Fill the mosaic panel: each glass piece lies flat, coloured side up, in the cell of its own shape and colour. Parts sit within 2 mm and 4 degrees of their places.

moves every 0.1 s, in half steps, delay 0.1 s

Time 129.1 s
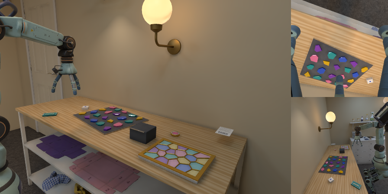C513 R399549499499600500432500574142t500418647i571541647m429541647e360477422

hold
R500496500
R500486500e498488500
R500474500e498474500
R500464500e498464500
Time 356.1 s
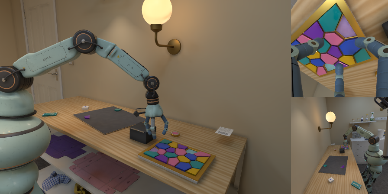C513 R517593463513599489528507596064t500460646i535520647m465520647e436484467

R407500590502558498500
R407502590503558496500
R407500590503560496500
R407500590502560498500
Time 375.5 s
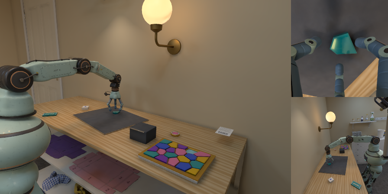C513 R444610610499600500576501565064t500457646i533520646m466519646e402520539

R501524504500492500500t500505500i496498500m504498500
R502522502t500505500i496498500m504498500
R502518502t500505500i496498500m504498500
R500512500t500505500i496498500m504498500
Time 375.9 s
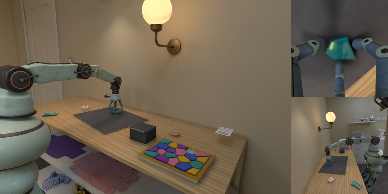C513 R444615611499600499574501567054t500463647i529517646m471517646e402527539

Rt500505500i496498500m504498500
Rt500505500i496498500m504498500
Rt500505500i496498500m504498500
Rt500505500i499499500m499500500
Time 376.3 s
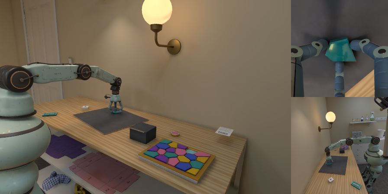C513 R444615610499600499574501567046t500468647i526516646m474515646e402527539

Rt500501500m500499500
Rt500503499i495497499m505497499
Rt500506498i491494497m510494497
Rt500509497i488493495m513493495
Rm511494496
R500496500
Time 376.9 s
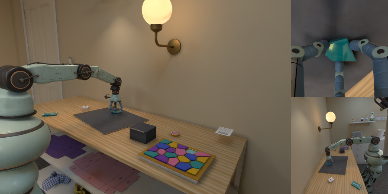C513 R444615610499600500574501567042t500470647i525514646m475514646e402527539

R500480500i489494496
R500458500
R500430500
R503406496500502500500
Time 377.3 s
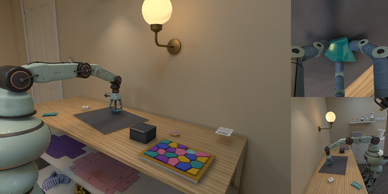C513 R444609611499600500574501567042t500470646i525514646m475514646e402519539

R511400480498508500500
R525408459498514502500
R544442430495518503500
R559476408495522503500
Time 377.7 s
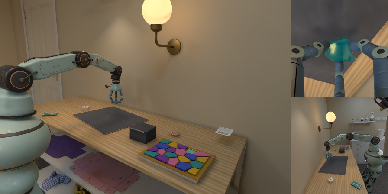C513 R447591606499600499578501563042t500470646i525514646m475514646e403505536

R565496399496522501500
R565500397496522501500
R565500397496522501500
R564500401496522501500
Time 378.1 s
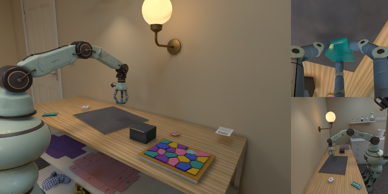C513 R461588585497600497587504549042t500470646i525514646m475514646e410492525

R564500401496522501500
R567500397494522501500
R565498399494520501500
R565500399494520499500
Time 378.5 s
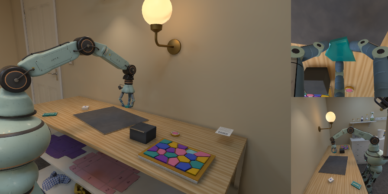C513 R475588562495600494594506533042t500470646i525514646m475514646e418488514

R565500399496522499500
R565500399496522501500
R567500399494522501500
R567500399494522499500
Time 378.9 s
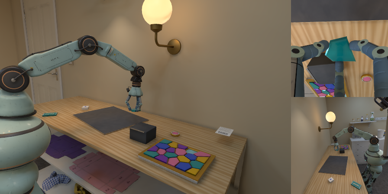C513 R490588540493599492598508517042t500470646i525514646m475514646e426488504

R565498399494520499500
R563500397496516499500
R562500403498510500500
R559502408498504500500m511496496
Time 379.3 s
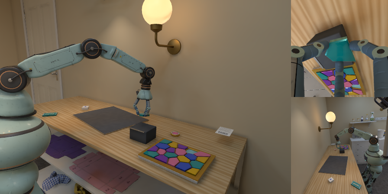C513 R504587517492599490600508502042t500470646i525514646m475514646e434493493

R551504421
R540506438
R527508460
R514508478
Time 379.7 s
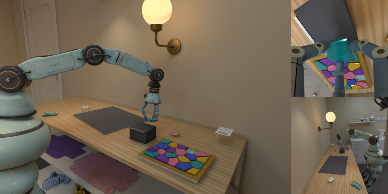C513 R516589498492599490600508500042t500470646i525514646m475515646e441502483

R506504491
hold
hold
hold
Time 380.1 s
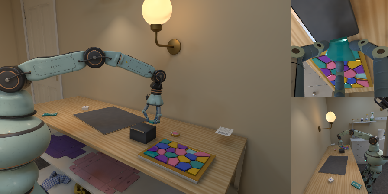C513 R517589496492599489600508500042t500470646i525514646m475515646e441503483

B500497500
R500500500 B500493500
B500488500
B499483500
B499479500
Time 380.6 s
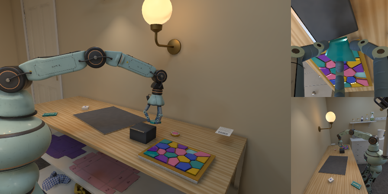C513 R519589495492599489600508500042t500470646i525514646m475515646e443503481

B499475500
B499472500
B499469500
B499467500
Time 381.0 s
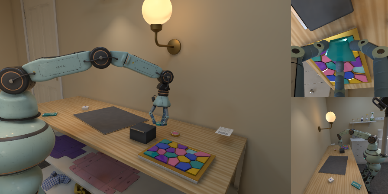C513 R528589488492599489600508500042t500470646i525514646m475515646e452503474

B499465500
B499464500
B499464500
B499464500
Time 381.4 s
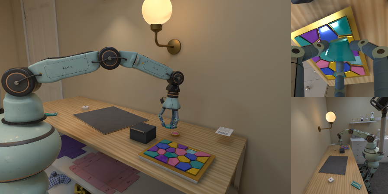C513 R540590479492599489600508500042t500470646i525514646m475515646e464503465

B499464500
B499466500
Ri489495496m510494496 B499468500
B499471500
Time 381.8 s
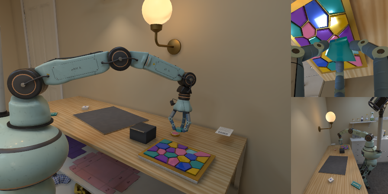C513 R553590469492599489600508500042t500470646i525514646m475515646e477503456

B499475500
B500478500
B500482500
B500486500
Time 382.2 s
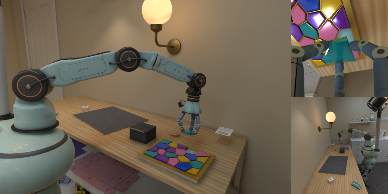C513 R563590462492599489600508500042t500470646i525515646m475514646e487503447

B499491500
B500496500
hold
hold
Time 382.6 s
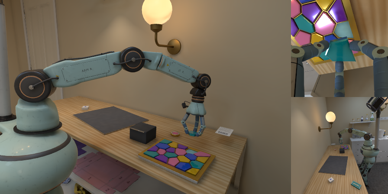C513 R566590459492599489600508500042t500470646i525515646m475514646e489503446

hold
hold
R500520500
R500542500
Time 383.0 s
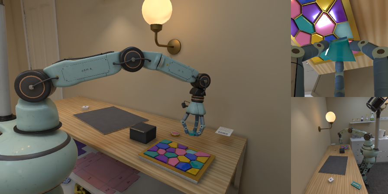C513 R565590460492599489600508500042t500470646i525515646m475514646e489504446

R500560500
R502564500
R500554500m511495496
R500534500500500498500
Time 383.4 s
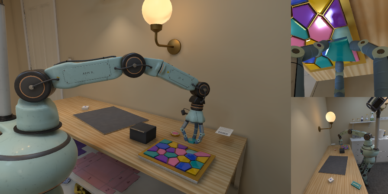C513 R565601460492599489600508500042t500470646i525515646m475514646e491510446

R500514500
hold
R500500500
hold
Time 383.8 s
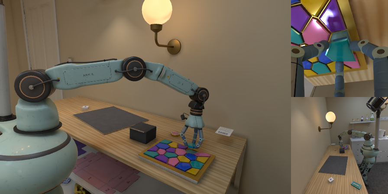C513 R565606460492599489600508500042t500470646i525515646m475515646e491512446

R500500500
R500508500
R500518500500500502500
R500520500
R500516500
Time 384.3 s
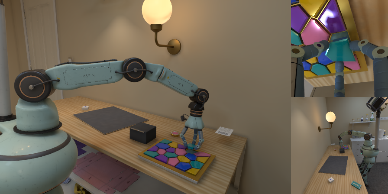C513 R565609460492599489600508500042t500470646i525515646m475515646e492515447

R500510500
hold
hold
hold
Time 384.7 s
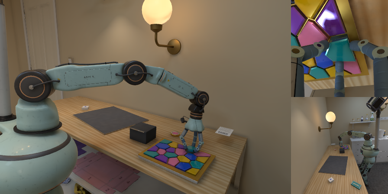C513 R565611460492599489600508500042t500470646i525515646m475515646e492517447

R498500502t500504498i495497498m506498498
R498502502t500501500i499500500m501500500
R500502500t500498500i502501500m498501500
Rt500496500i503502500m496502500
R500494500t500489500i509505500m490505500
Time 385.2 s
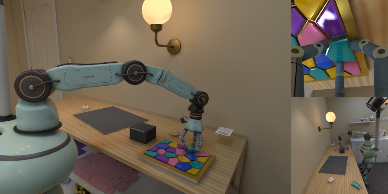C513 R565611460492599489600508500045t500469647i526516647m474516647e492516447

R500484500t500483500i516509500m484509500
R500468500t500486500i513507500m487507500
R498452498500500498500t500492500
R492430489503500496500
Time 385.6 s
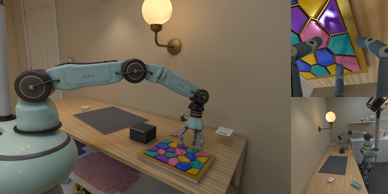C513 R565607460492599489600508500074t500454647i538523647m461523647e491514447

R483414477507500495500
R469410463511500494500
R461420449511500494500
R462438447509500495500
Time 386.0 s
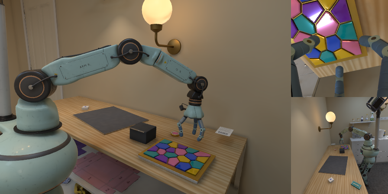C513 R562590455496600494600504501080t500452647i541524647m459524646e486492443

R465458452507500497500
R473474463505500497500
R481484477
R492494489
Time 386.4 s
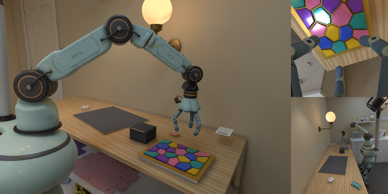C513 R554580445501600500600499501080t500452647i541524647m459524646e478475436

hold
hold
hold
hold
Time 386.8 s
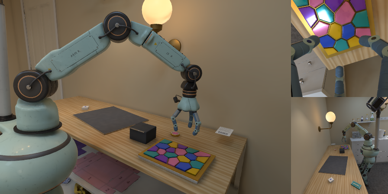C513 R553579444500600500600500501080t500452647i541524647m459524646e477474435

hold
hold
hold
hold
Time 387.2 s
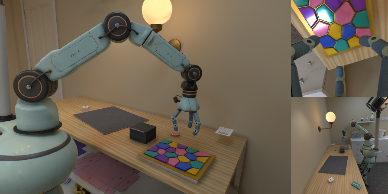C513 R553579444500600500600500501080t500452647i541524647m459524646e477474435

hold
hold
hold
hold
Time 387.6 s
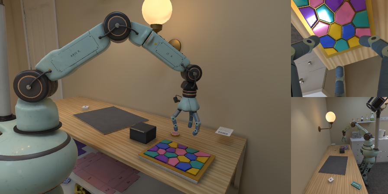C513 R553579444500600500600500501080t500452647i541524647m459524646e477474435

done
